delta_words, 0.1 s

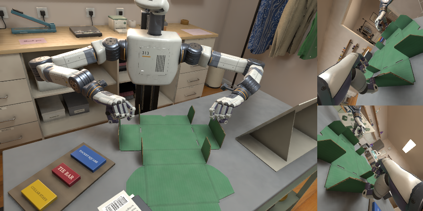R -85 483 607, 37 82 -44, 85 -49 -19, 25, tips 19 20 105, 16 77 107, 6 44 75, -10 40 67, -22 39 60. L 280 483 652, -25 82 -51, 78 48 40, 25, tips 19 -20 105, 16 -76 108, 6 -44 74, -10 -40 66, -22 -39 59. Base. Camera 562, 5 54 84, 100 -10 0

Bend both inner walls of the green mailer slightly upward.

R left 10 up 11 near 1 open 3t503496500i500500500m500500500r500500500l500500500 L right 9 up 11 away 1 tipaway 0 open 3t502504500i500499500m500500500l500500500 B500500500
